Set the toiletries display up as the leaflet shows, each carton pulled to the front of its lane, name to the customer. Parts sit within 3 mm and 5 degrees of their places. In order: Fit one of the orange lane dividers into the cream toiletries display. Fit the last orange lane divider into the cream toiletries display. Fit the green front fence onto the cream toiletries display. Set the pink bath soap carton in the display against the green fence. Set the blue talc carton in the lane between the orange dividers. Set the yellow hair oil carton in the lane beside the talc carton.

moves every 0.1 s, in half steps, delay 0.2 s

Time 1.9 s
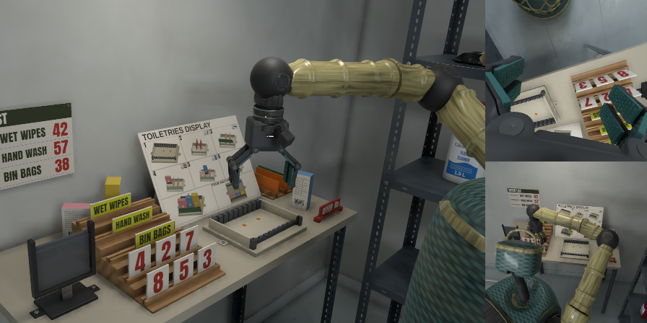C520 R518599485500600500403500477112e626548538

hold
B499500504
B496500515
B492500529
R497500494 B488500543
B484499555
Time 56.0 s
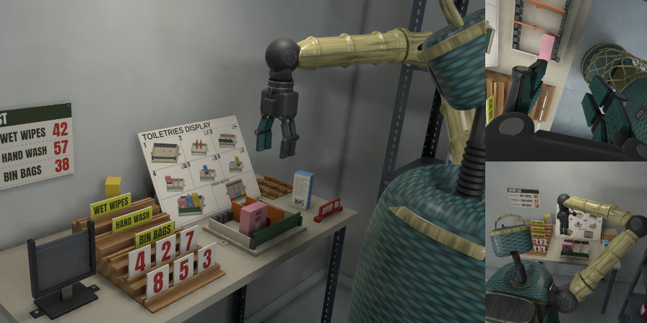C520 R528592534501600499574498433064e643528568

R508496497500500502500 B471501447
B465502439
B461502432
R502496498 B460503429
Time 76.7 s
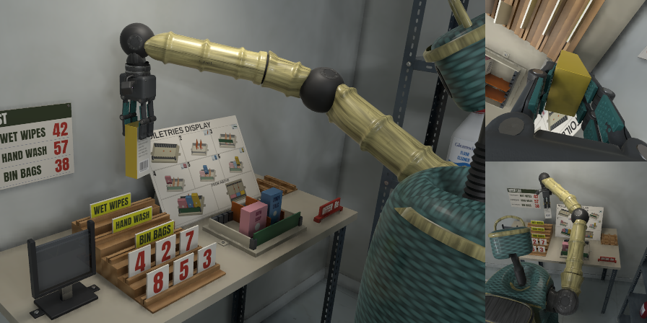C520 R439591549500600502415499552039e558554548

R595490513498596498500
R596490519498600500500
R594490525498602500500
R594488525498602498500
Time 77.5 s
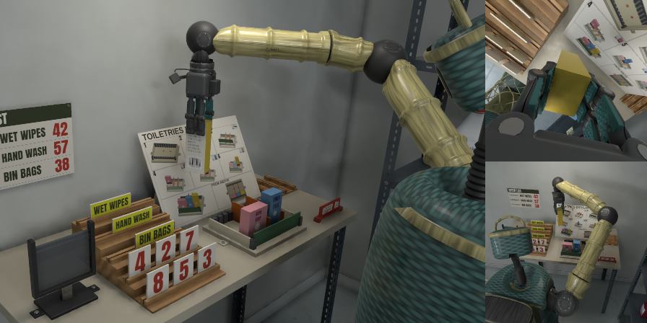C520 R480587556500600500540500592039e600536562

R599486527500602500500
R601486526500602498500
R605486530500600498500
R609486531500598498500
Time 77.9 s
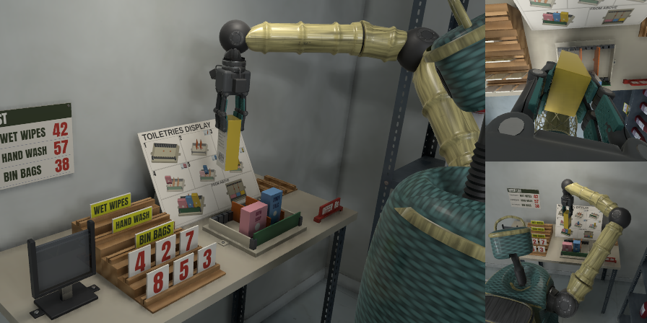C520 R500585562500600500592500538039e621526561

R616498532500594500500
R616514532500588500500
R599548529500570498500
R574580522500548498500
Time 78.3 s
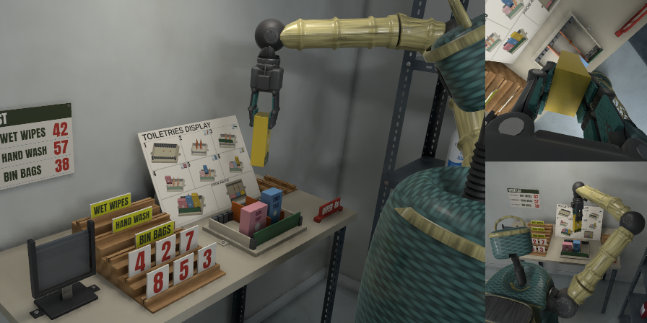C520 R521583568500600500597500474039e644519557

R540604513500524498500e529526520
R517608504500508498500e506532529
R506590499e493524523
R502564498
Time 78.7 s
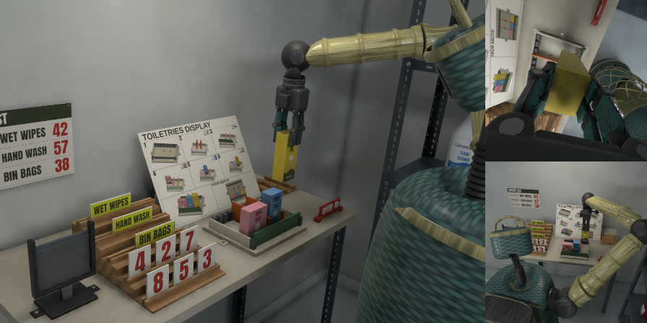C520 R540599574499600500575500433039e658522557

R500530498
R500508498
hold
hold
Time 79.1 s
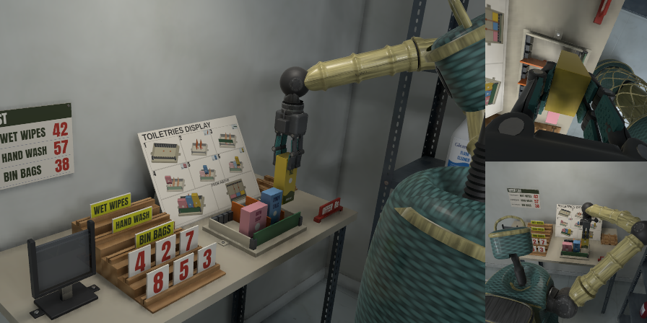C520 R541614574500600500574500433039e657525561

hold
hold
R498498498
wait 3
R502512500
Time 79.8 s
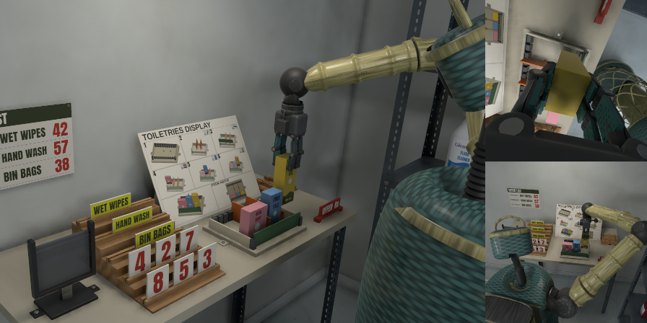C520 R541614574500600500575500433039e657525561

R502528500
R502538500
R500542500
R500544500
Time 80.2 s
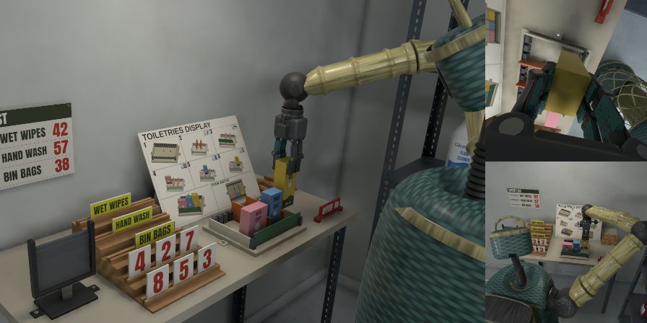C520 R541619574500600500575500433039e656526562

R500544500
R500534498
R502526498
R502516498
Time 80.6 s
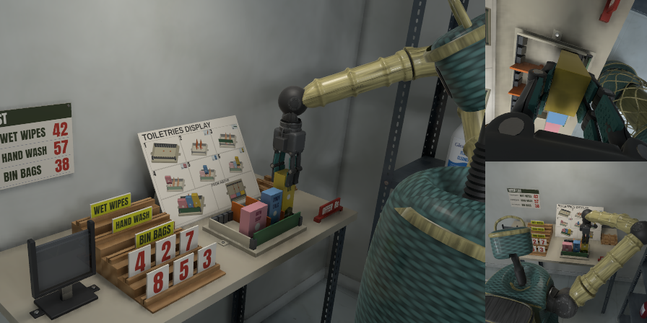C520 R541628574500600500575500433039e654529564

R502510498
R503504495
R503504495
R501504496
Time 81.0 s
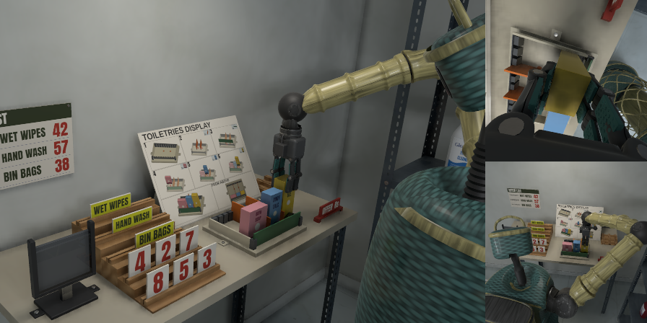C520 R542632574500600500575500433039e653530565

R500506498
hold
hold
R500498500
hold
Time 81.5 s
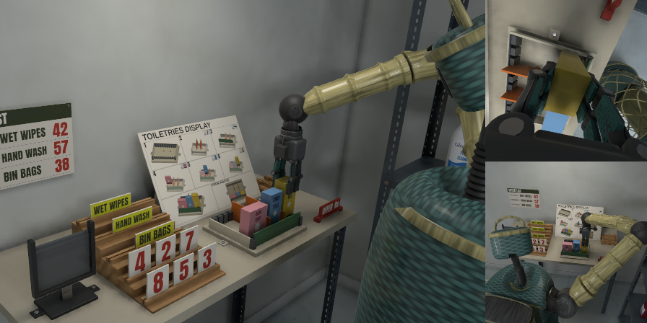C520 R542633573500600500575500433039e654530565

hold
hold
R498500498500500500530
hold
hold
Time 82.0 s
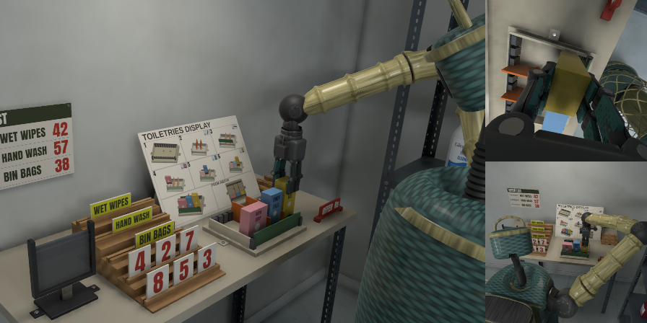C520 R542633573500600500575500433039e654530565

hold
R500494500
R500482500
R502466498
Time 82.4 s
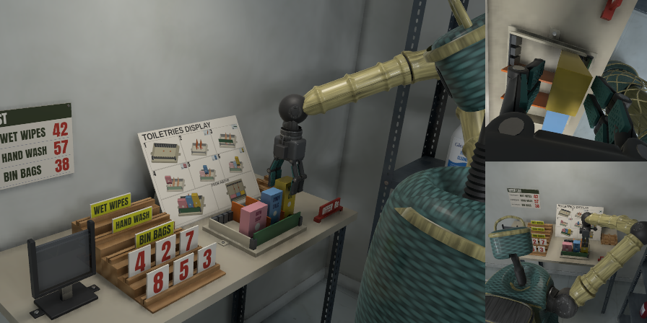C520 R542633573500600500575500433069e653530565

R503448495
R507438493
R514442486
R525454476
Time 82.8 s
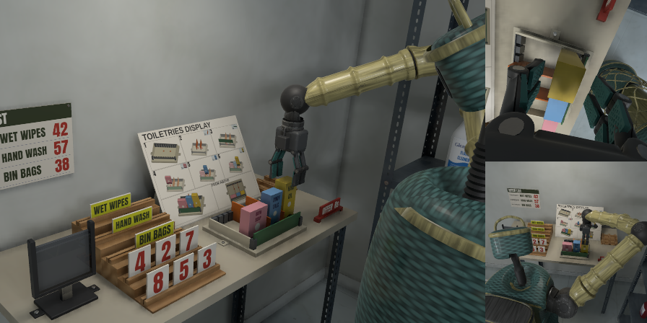C520 R543624573500600500575500433069e656528563

R535466465
R539476460500500500500
R536484467
R525490478
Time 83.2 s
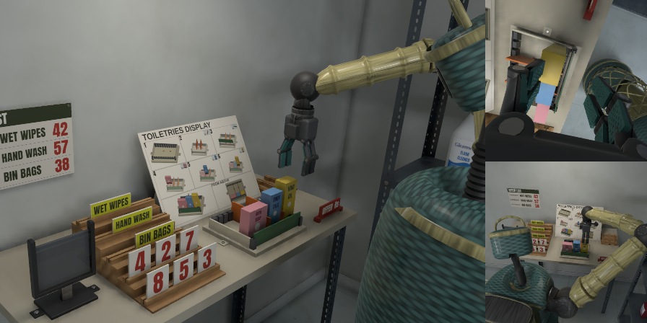C520 R549615567500600500575500433069e663525559

R510496488
R501500496
hold
hold
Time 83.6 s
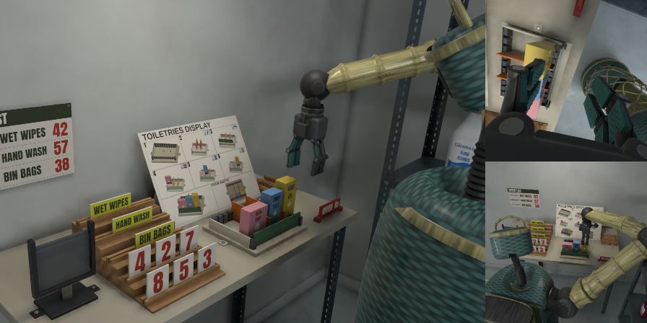C520 R553613563499600500574501433069e670524556

hold
hold
hold
hold
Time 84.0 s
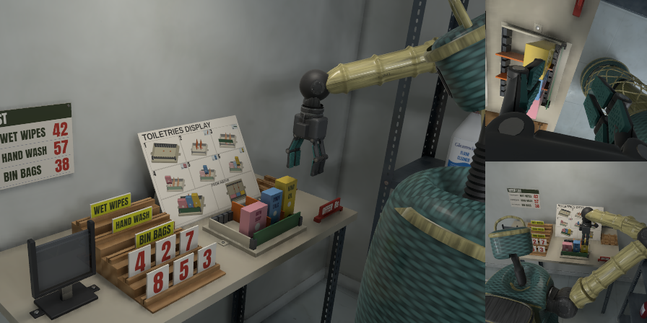C520 R553613563500600500574500433069e670524556

hold
hold
hold
hold
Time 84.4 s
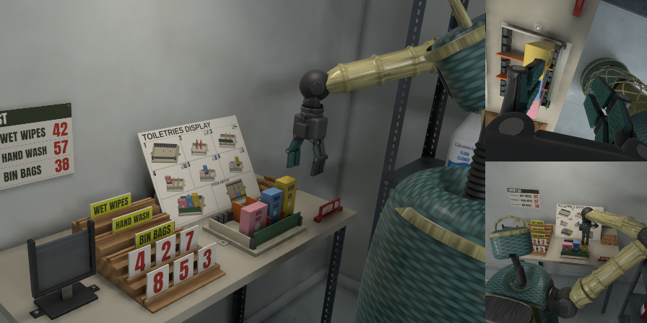C520 R553613563500600500574500433069e669524556

done
